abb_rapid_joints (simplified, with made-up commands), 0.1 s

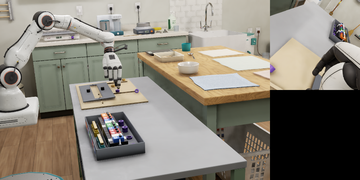R joints -21 34 82 -65 97 93, 659 82 80, 0 -2 -100, 0 -100 2, 23, tips 21 36 177, 22 98 179, 9 61 105, -14 57 94, -31 55 84. Torso joints 405. Base. Camera 339 -1883 605, 20 94 -27, 97 -23 -5
MoveAbsJ [-20.9,34.0,82.3,-65.2,97.1,92.5], v10, fine, tool0;
g_MoveTo 22.7;
Set_thumb [21.1,35.7,176.7];
Set_index [21.6,97.9,178.5];
Set_middle [9.1,61.5,105.4];
Set_ring [-14.4,56.9,93.9];
Set_little [-30.5,55.4,84.1];
Set_torso [405.4];
Set_base [0.0,0.0,0.0];

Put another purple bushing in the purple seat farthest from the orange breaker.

MoveAbsJ [-23.9,37.5,77.6,-64.8,100.1,92.5], v300, fine, tool0;
g_MoveTo 22.5;
Set_thumb [21.3,35.5,176.8];
Set_index [21.1,97.2,178.4];
Set_middle [9.0,61.7,105.7];
Set_ring [-14.6,57.0,94.1];
Set_little [-30.2,55.4,84.1];
